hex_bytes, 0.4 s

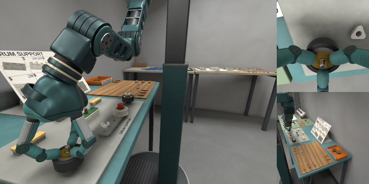R -145 195 225, 0 100 0, 81 0 59, 24, tips 0 -21 136, 18 10 136, -17 10 136. Base. Camera 234, 0 28 96, 100 1 0

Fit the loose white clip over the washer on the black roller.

86D84968E800800800C8C8007E37FE81A8178007E3815800800800800
